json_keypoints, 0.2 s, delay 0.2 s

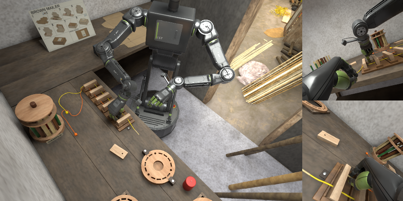R 609 -179 40, 0 0 -100, 81 -58 0, 0, tips 15 40 124, 16 57 126, 6 44 73, -10 40 65, -21 39 59. L 490 -8 78, 41 -49 -77, -76 28 -58, 0, tips 16 -41 124, 24 -50 125, 6 -50 125, -10 -41 60, -22 -40 55. Base. Camera 1202 59 1001, -63 -6 -77, -20 97 9
{"right": {"points": [609.2, -179.6, 160.3, 600.9, -173.3, 40.4, 617.2, -185.0, 40.3], "thumb": [14.8, 39.6, 124.2], "index": [15.9, 56.7, 125.7], "middle": [6.1, 44.0, 72.6], "ring": [-9.6, 40.0, 64.8], "little": [-21.4, 39.2, 58.6]}, "left": {"points": [440.9, 50.7, 170.3, 482.1, -5.4, 72.0, 497.3, -11.1, 83.7], "thumb": [15.6, -41.5, 123.6], "index": [23.6, -50.3, 125.4], "middle": [5.9, -49.6, 124.6], "ring": [-9.6, -41.2, 60.2], "little": [-21.6, -40.1, 54.5]}, "base": [0.0, 0.0, 0.000]}

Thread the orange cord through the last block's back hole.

{"right": {"points": [610.9, -176.7, 160.6, 605.9, -164.6, 40.9, 622.5, -176.4, 40.7], "thumb": [14.9, 41.3, 123.7], "index": [15.9, 55.9, 124.8], "middle": [6.1, 44.0, 72.5], "ring": [-9.8, 40.1, 65.0], "little": [-21.0, 38.6, 59.3]}, "left": {"points": [440.9, 50.9, 170.3, 482.1, -5.1, 72.0, 497.3, -10.8, 83.6], "thumb": [15.9, -43.5, 122.5], "index": [23.3, -48.6, 124.8], "middle": [5.8, -48.5, 124.0], "little": [-21.3, -40.1, 54.6]}, "base": [-0.1, 0.0, 0.000]}
